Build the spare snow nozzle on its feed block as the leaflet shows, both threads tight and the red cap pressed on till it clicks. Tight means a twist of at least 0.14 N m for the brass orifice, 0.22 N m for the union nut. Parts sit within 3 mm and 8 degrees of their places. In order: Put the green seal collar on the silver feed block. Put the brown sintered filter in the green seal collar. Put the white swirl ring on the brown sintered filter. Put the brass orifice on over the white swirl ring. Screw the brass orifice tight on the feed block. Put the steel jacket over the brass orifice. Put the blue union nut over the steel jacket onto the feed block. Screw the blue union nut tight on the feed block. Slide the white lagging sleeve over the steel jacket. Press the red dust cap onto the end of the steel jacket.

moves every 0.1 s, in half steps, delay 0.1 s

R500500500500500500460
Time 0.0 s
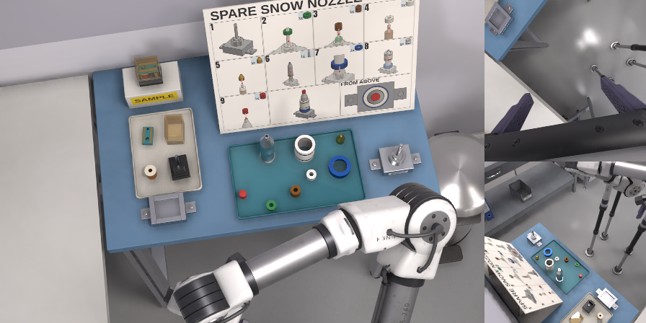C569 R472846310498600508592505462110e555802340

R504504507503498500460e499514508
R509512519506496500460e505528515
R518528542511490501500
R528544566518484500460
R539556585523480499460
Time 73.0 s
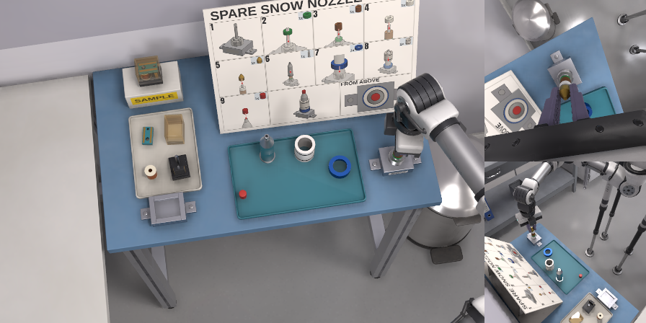C569 R563881399500600499491499400016e600820317

hold
R500498500
R498486501
R498470501502498499500
R496452501507484499500
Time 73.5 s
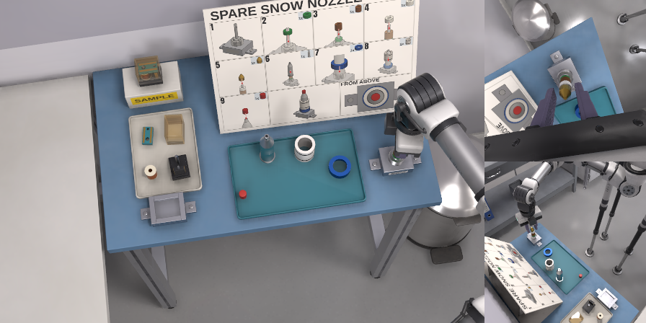C569 R563879399500600499491499400032e599819317

R489446499513470500512
R461464497518454500500
R431490493524444498500
R410508490527438495500
R406510489528438492500e510516497
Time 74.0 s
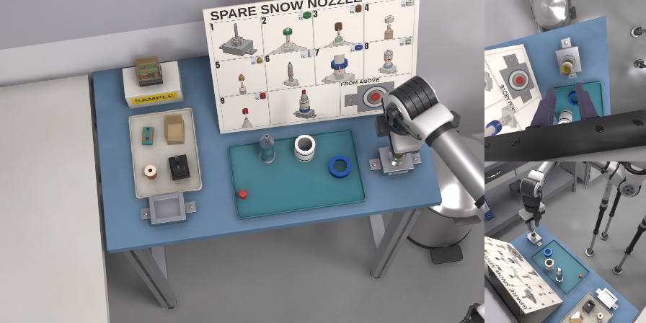C569 R553871398499599515527515405039e601816313

R407510487528438489500e504516505
R406512489529438488500e498508507
R406510489529440485500e492502512
R406510489530442482500
R406510489530444477500
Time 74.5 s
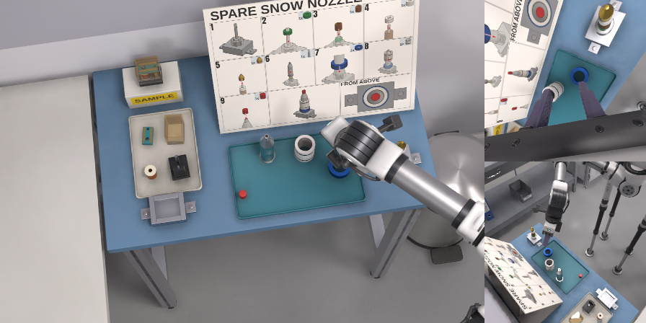C569 R529874395495592538574529440044e600818316

R407510487530444474500e475506535
R406508486529446472500e473520545
R407510487531448471500e465512546
R418514494531452471500
R435518501526458472500
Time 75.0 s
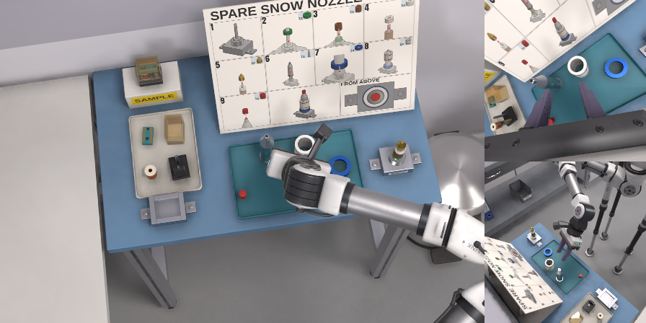C569 R503877392492579561599514494044e591819326

R461520510522468476500e475512529
R479520515516478481500e490534525
R492514512508488491500e499532514
hold
hold
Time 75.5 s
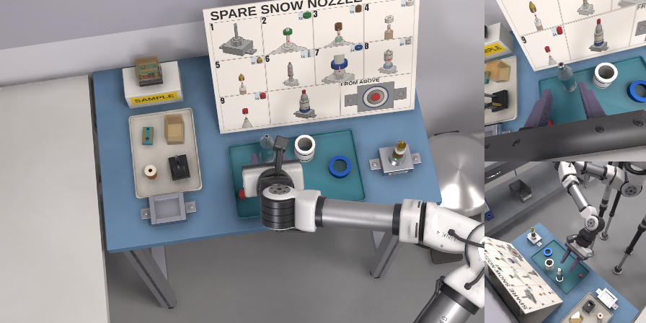C569 R497881395491573568599500513044e588823331

R502500499
hold
hold
R499504511
R499510527
R498518544
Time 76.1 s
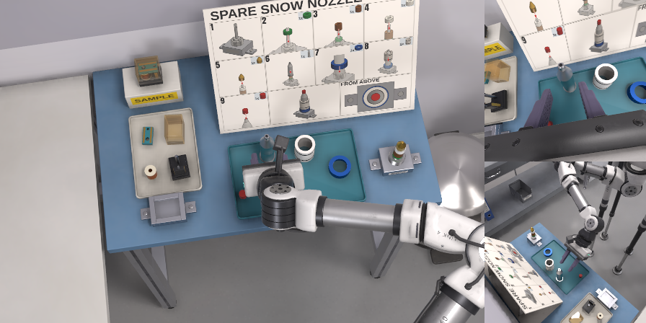C569 R497881396491573568599500513044e587824332

R498522549
R497528537
R497530518
R500522506
R501510502
